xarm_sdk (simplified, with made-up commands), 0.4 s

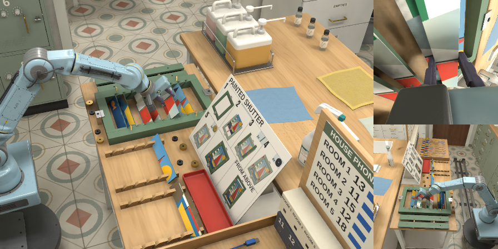R 739 -33 881, 64 -2 -77, 76 -7 64, 39. Base. Camera 329 -1312 1968, 28 69 -67, 93 -36 2
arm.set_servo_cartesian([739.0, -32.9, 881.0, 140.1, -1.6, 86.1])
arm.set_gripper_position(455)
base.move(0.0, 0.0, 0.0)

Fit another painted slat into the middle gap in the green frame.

arm.set_servo_cartesian([727.0, -32.4, 871.2, 140.1, -0.4, 87.6])
arm.set_gripper_position(341)
